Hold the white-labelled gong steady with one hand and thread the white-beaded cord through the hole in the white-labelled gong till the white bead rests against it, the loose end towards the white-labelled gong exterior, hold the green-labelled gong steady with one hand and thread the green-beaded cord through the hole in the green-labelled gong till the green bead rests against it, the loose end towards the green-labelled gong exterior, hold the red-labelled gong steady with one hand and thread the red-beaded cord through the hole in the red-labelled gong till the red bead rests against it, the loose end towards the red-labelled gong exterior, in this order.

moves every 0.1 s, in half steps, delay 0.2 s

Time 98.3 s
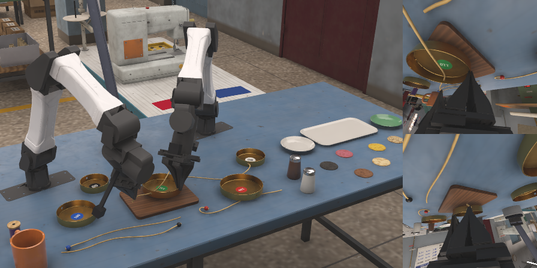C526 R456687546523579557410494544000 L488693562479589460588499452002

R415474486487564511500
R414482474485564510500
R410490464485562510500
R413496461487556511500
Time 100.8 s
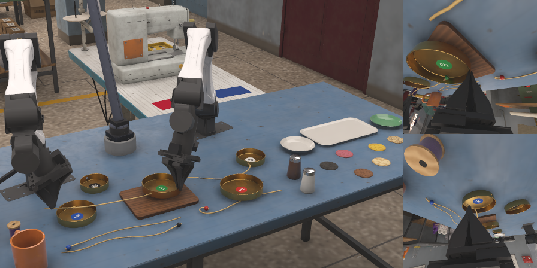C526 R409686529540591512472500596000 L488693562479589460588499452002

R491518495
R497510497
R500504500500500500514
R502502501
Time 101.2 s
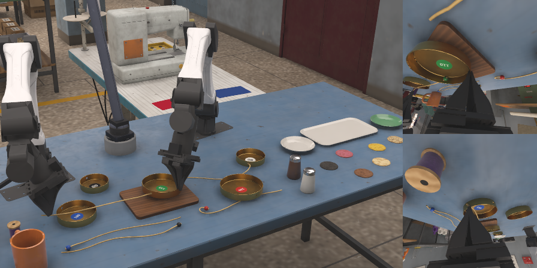C526 R407690529540591512472500596000 L488693562479589460588499452002

hold
hold
R500500500500500500510
hold
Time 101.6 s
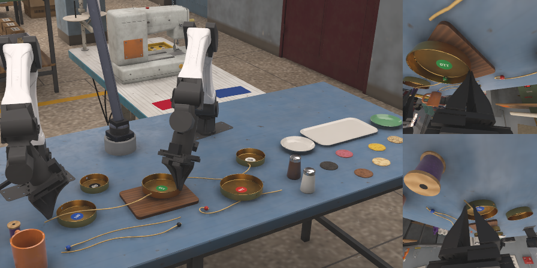C526 R407691529540591512472500596014 L488693562479589460588499452002

R499498498
R495488495
R491474493
R489462495
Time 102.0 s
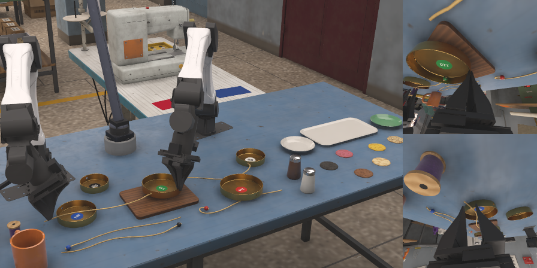C526 R407691529540591512472500596024 L488693562479589460588499452002

R489456495
R492468498
hold
hold
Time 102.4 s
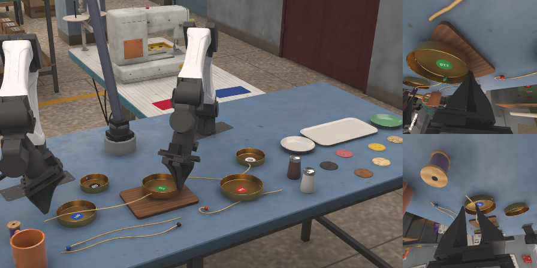C526 R405685528540591512472500596024 L488693562479589460588499452002

hold
R521500506500504506500
R544500514501508513500 L498502493498500501520
R571504522501516519500
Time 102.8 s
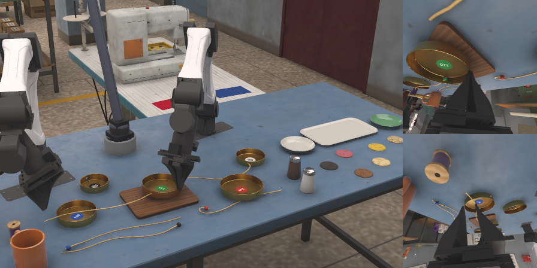C526 R405683528540591512472500596024 L488693562479589460588499452002

R592506528502522523500 L495498495
R609506535499528525500 L497486495
R618504539497530524500 L502470499498498501500
R621504542492532521500 L509454511498492501500
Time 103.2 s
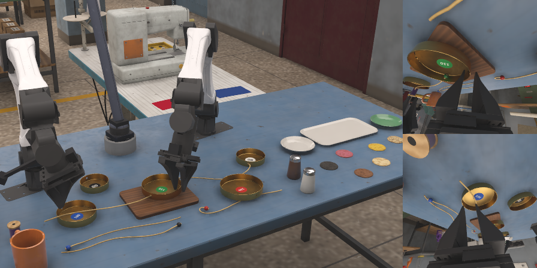C526 R417683531531594510481496598024 L488693562479589460588499452022

R623504543489534518500 L523446529496484501500
R625504543486536513500 L548448551493472502500
R625506542485536508503 L569458571491460502500
R624506541484536504500 L585466588489452501500
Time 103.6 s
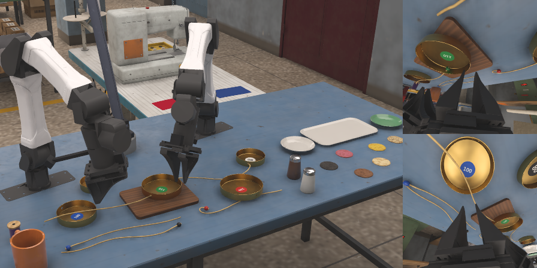C526 R437684537520598502500498600024 L489687563480589458589499455022

R620506540484536500500 L590470594487448501500
R622504540481536495500 L591472598487448503500
R625504542480536488500 L593474599487448503500
R630502541482538482500 L596474602487448501500
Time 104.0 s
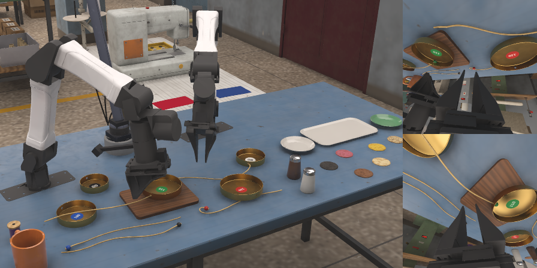C526 R464685545514598486526510596024 L505678579494585447599498484022

R628502538485538479500 L594474601488448499500
R628502540487536473500 L592472601488450499500
R627504542488536468500 L587474595488452499500
R622504540491534464500 L573478581490460499500
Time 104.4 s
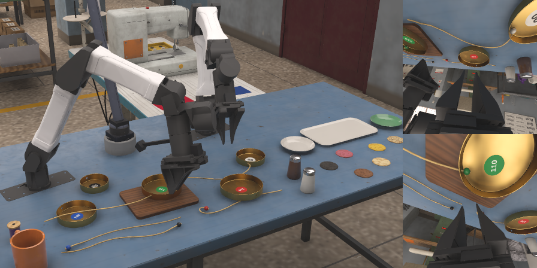C526 R485685552518594472547516587027 L521674594510580441599498514022

R614502538495530465500 L554484561492472500500
R595502531498524470500 L530492535496484501500
R573502523498518477500
R540502511500510485500 L501500504
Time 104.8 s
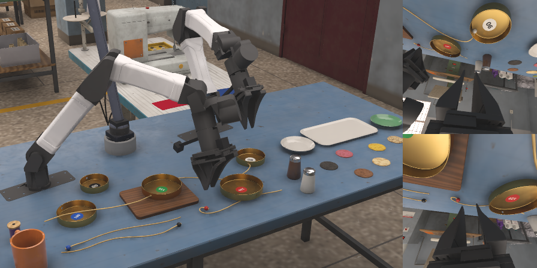C526 R511686560531586460570508571027 L538668611530574440590499544022

hold
R506500502
hold
hold
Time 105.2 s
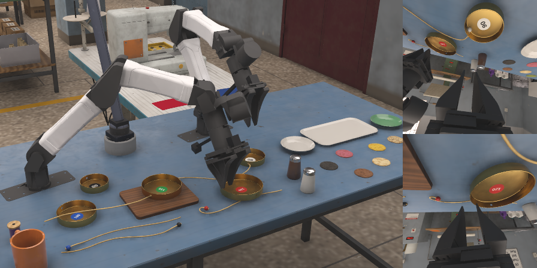C526 R520686563537582457576500565027 L540668613532574441588500547022

R500506500499508496497
R502512501498514491495
R502522501499518489500
R503528503499516489500
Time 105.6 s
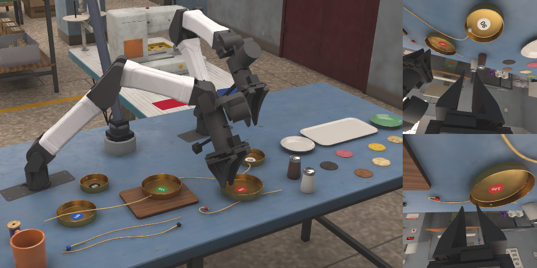C526 R521686563537582457576500565027 L539668613532574441588500547022

R503528503498510491500
R504522501
R502512501
R502504501501502498497
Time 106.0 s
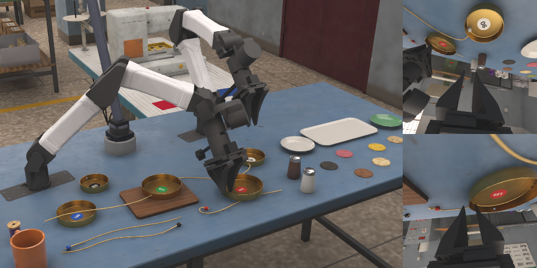C526 R521691563537579452583495556022 L539668613532574441588500547022

R500500500500502500497
R500498500500500500481
R500500500
hold
